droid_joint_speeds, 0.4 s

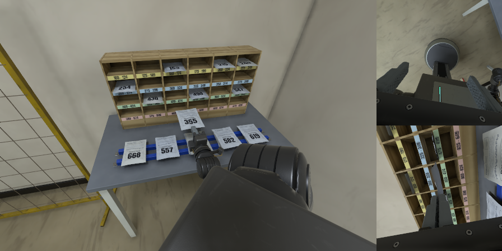R joints -24 25 -3 136 61 -25 86, 377 -540 936, 73 -68 4, 3 -3 -100, 3. L joints 162 20 -100 114 -72 68 -170, 300 119 1289, 0 0 -100, 0 -100 0, 110. Torso joints 694. Base. Head -57 39. Camera 97 -71 1401, 43 -65 -63, -83 -55 0

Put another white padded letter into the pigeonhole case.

[-0.66, 0.63, 0.52, -0.09, -0.03, -0.17, 0.91, 1.00, 0.00, 0.00, 0.00, 0.00, 0.00, 0.00, 0.00, 0.00, 0.000, 0.000, 0.000, 0.000, 0.00, 0.00]
